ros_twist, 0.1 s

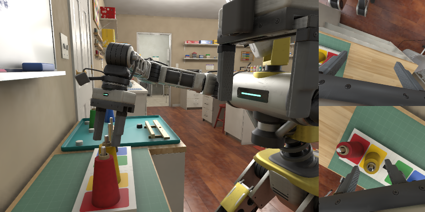R 513 -33 137, 21 14 -97, 58 -81 1, 60. L 340 253 269, 0 0 -100, 0 100 0, 110. Base. Camera 535 459 304, -30 -94 -18, -95 31 0

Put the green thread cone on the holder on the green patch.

right_twist: {linear: {x: 0.005, y: -0.175, z: 0.132}, angular: {x: 0.08, y: -0.02, z: -0.30}}
right_gripper: {position: 0.060}
left_twist: {linear: {x: 0.000, y: 0.000, z: 0.000}, angular: {x: 0.00, y: 0.00, z: 0.00}}
left_gripper: {position: 0.110}
cmd_vel: {linear: {x: 0.000, y: 0.000}, angular: {z: 0.00}}
